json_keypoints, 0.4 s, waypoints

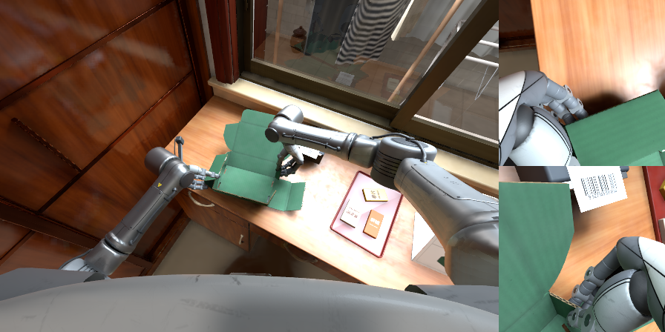R 582 -105 57, -29 47 -83, -10 -88 -47, 0, tips 17 42 134, 25 56 135, 8 56 134, -11 53 132. L 519 162 84, 17 -80 -57, -14 -59 79, 67, tips 12 -9 134, 25 -92 135, 7 -93 135, -11 -94 131. Base. Head 2 58. Camera 125 3 815, 53 2 -85, 4 -100 0
{"right": {"points": [616.6, -161.7, 156.4, 582.6, -96.0, 61.3, 580.7, -113.6, 52.0], "thumb": [17.2, 42.0, 133.5], "index": [24.6, 55.6, 135.2], "middle": [7.5, 55.5, 133.5], "ring": [-11.2, 53.5, 131.6]}, "left": {"points": [499.1, 258.2, 152.2, 513.1, 135.9, 118.3, 525.0, 187.6, 49.0], "thumb": [11.8, -9.2, 134.3], "index": [25.4, -92.4, 135.5], "middle": [6.6, -92.9, 134.8], "ring": [-11.4, -93.5, 131.5]}, "base": [0.0, 0.0, 0.000], "head": [0.035, 1.014]}

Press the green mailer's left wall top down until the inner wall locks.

{"right": {"points": [583.0, -155.4, 165.9, 569.6, -94.3, 63.0, 569.6, -112.3, 54.3], "thumb": [22.1, 82.4, 110.8], "index": [19.0, 31.4, 121.6], "middle": [5.5, 46.5, 129.5], "ring": [-10.6, 45.2, 128.0]}, "left": {"points": [499.4, 256.9, 152.2, 513.2, 134.8, 117.5, 524.8, 186.7, 48.7], "thumb": [11.4, -9.4, 134.3], "index": [24.9, -92.1, 135.5], "middle": [6.3, -92.1, 135.6], "ring": [-11.4, -92.9, 131.5]}, "base": [0.0, -0.2, -0.001]}
